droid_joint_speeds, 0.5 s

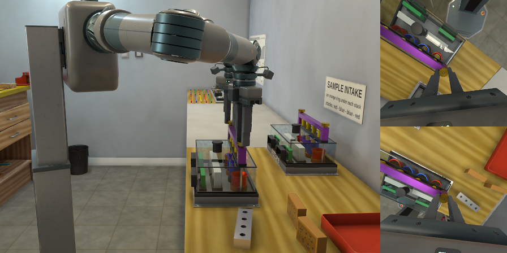R joints 47 87 -56 126 83 -84 -136, 405 -485 200, 0 0 -100, -9 -100 0, 27. L joints 99 -15 -111 78 104 -69 107, 521 -218 198, 0 0 -100, -33 94 0, 27. Torso joints 866. Base. Camera -164 -1388 483, 39 89 -22, 92 -40 0

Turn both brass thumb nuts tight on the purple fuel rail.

[-0.02, 0.00, 0.02, 0.00, 0.00, 0.00, 0.75, 1.00, 0.00, 0.00, 0.00, 0.00, 0.00, 0.00, -0.04, 1.00, 0.000, 0.000, 0.000, 0.000]
